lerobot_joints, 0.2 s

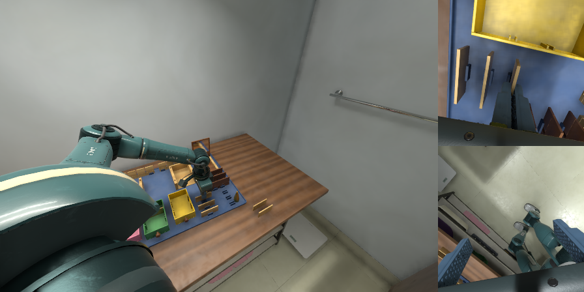R joints -19 130 35 113 -51 85 90, 370 -278 420, -1 -1 -100, -76 -65 1, 110. L joints 65 70 -95 95 -102 62 4, 407 407 48, 0 0 -100, 41 91 0, 3. Torso joints 456. Base. Head 40 34. Camera 97 57 623, 63 53 -56, 64 -77 0
{"right_j1.pos": -18.5, "right_j2.pos": 130.2, "right_j3.pos": 35.2, "right_j4.pos": 113.2, "right_j5.pos": -51.2, "right_j6.pos": 85.0, "right_j7.pos": 90.0, "right_grip.pos": 100, "left_j1.pos": 65.4, "left_j2.pos": 70.1, "left_j3.pos": -95.2, "left_j4.pos": 94.7, "left_j5.pos": -101.9, "left_j6.pos": 62.5, "left_j7.pos": 3.9, "left_grip.pos": 3, "t1.pos": 456.3, "forward.pos": 0.0, "left.pos": 0.0, "turn_left.pos": 0.0, "pan.pos": 40.0, "tilt.pos": 34.0}

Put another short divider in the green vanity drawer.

{"right_j1.pos": -18.5, "right_j2.pos": 130.2, "right_j3.pos": 35.2, "right_j4.pos": 113.2, "right_j5.pos": -51.2, "right_j6.pos": 85.0, "right_j7.pos": 90.0, "right_grip.pos": 100, "left_j1.pos": 68.4, "left_j2.pos": 74.3, "left_j3.pos": -93.1, "left_j4.pos": 100.2, "left_j5.pos": -100.6, "left_j6.pos": 67.5, "left_j7.pos": 4.1, "left_grip.pos": 0, "t1.pos": 456.3, "forward.pos": -0.1, "left.pos": 0.0, "turn_left.pos": 0.0, "pan.pos": 40.1, "tilt.pos": 34.0}
